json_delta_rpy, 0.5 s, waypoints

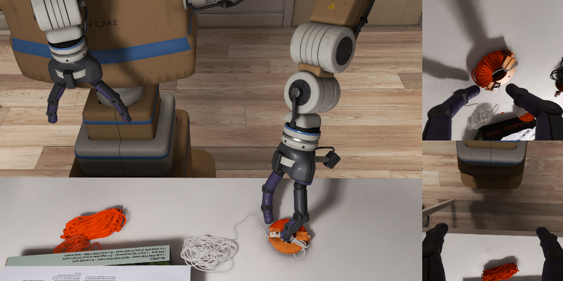R 283 15 104, 0 0 -100, 0 100 0, 126, tips 0 -74 146, 0 74 147. L 483 373 34, 45 -19 -87, 84 42 35, 37, tips 0 27 146, 0 -26 147. Camera 900 279 660, -70 -3 -71, -2 100 -2

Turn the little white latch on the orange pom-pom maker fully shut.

{"right": {"position": {"x": 0.3, "y": 0.0, "z": -0.3}}, "left": {"position": {"x": 2.5, "y": -4.0, "z": -8.9}, "rotation": {"roll": -2.3, "pitch": -2.0, "yaw": 0.0}, "grip": 0.29, "index": {"index_x": 0.0, "index_y": -0.1, "index_z": -0.1}}}
